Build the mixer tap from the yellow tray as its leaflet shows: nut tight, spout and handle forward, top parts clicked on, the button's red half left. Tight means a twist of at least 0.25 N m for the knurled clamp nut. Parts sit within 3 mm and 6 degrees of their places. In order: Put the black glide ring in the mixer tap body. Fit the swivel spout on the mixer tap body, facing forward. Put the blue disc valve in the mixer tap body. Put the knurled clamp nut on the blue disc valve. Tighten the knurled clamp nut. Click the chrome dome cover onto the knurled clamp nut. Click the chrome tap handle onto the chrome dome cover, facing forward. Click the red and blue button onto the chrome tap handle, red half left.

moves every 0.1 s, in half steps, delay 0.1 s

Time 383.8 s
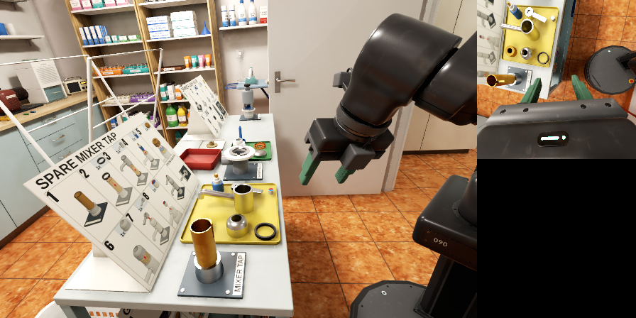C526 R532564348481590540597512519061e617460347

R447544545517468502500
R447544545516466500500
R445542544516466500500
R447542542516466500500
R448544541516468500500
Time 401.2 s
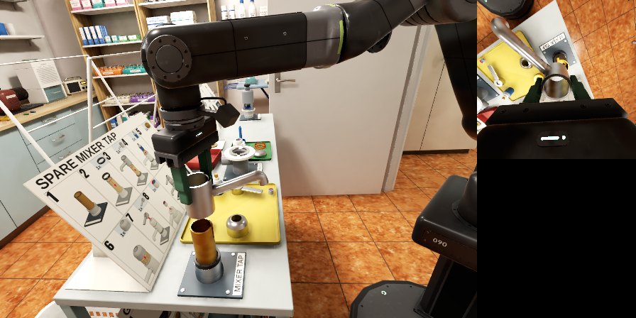C526 R476563344500600500449500414055e568489346

R503514485500524500500
R503518490500514500500
R502514496
R503504498498502501500
R504498499
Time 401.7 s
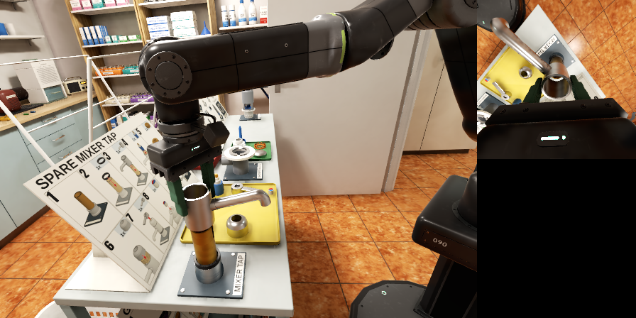C526 R476567341500600500434500425055e567491345

R504496502500500500500
R503496500
hold
hold
R503500500
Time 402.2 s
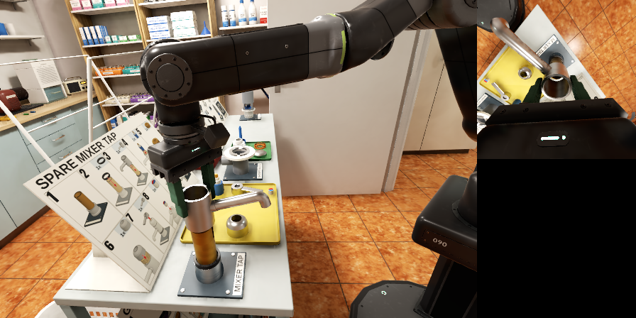C526 R476567341500600500433500425055e567491345

R502502503499502498500
R504506502
R503510500
R503514498
R503516500
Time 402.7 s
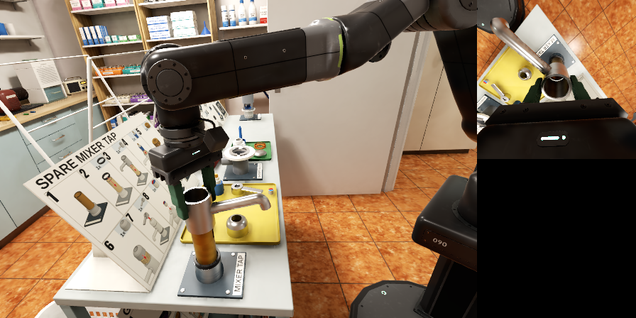C526 R476569341500600499433500426055e567491345

R503528500
R503542500
R504552499
R504554499
R504548499
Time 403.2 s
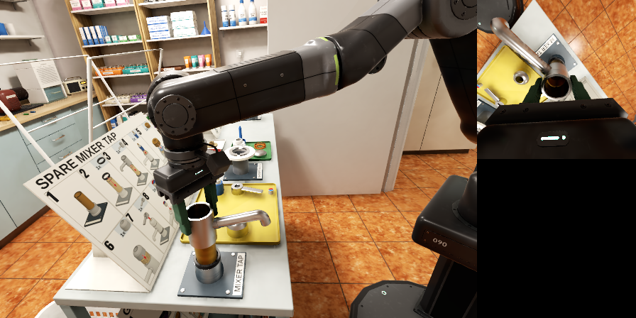C526 R476579341500600499433500426055e565494344

R503538500
R503524500
R503514500
R504506499
hold
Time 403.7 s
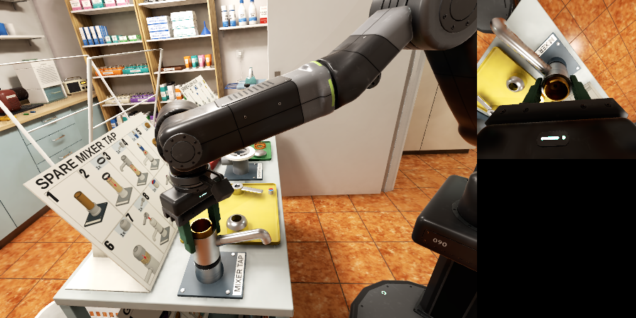C526 R476589341500600499433500426055e562497344

hold
R503498500500500500511
hold
hold
hold
hold
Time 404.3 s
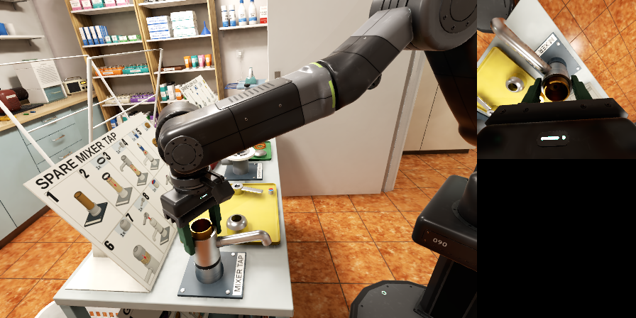C526 R476590341500600500433500426066e562497344

hold
R502480499
R502450499
R497428512502492503500
R492424535508482507500
R491442553513474507500
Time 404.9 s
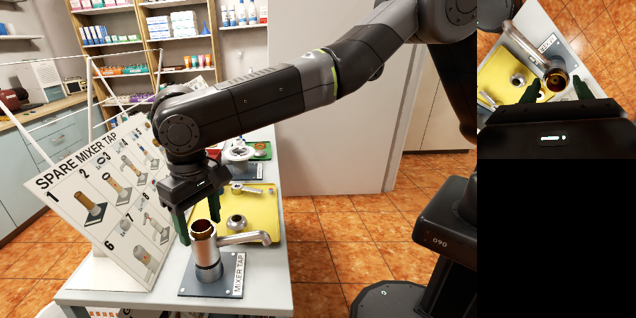C526 R475581342499600500434500424066e564494345

R489468563516468507500
R488488566519466508500
R491498566519466508500
R493502562518466506500
R492502560518466503500
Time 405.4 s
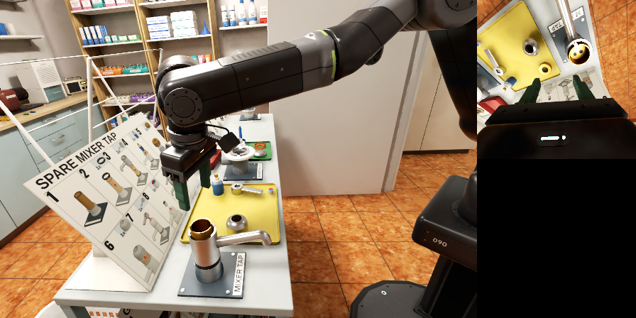C526 R472574358491599513458508410066e566491349

R493502559520466502500
R495504555520466502500
R497502554520466502500
R496502552518466501500
R496500549520466499500
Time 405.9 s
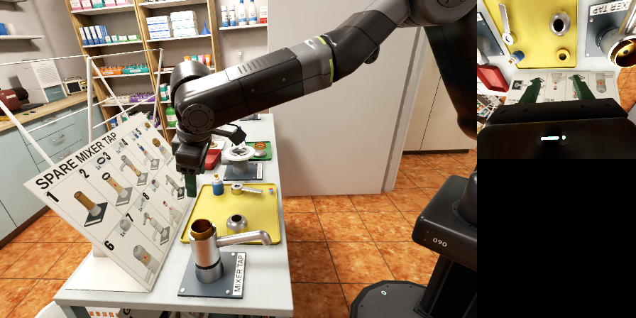C526 R469575375482595526491525404066e567489354

R497502548519466498500
R499500547520466497500
R498500545520466497500
R500500541519466495500
R500500541519468495500
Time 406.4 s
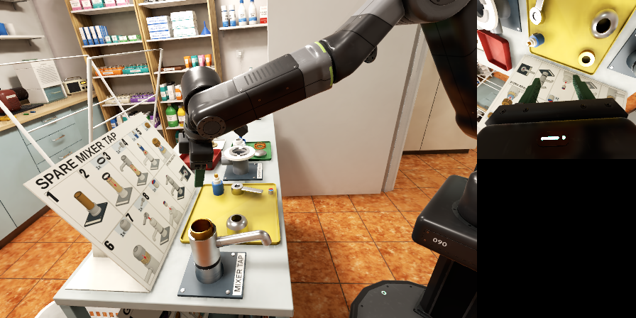C526 R468576386475590535519540410066e567489357

R501498540519468495500
R502498537521466494500
R503498536519466492500
R502500534519468492500
R501500533519468492500
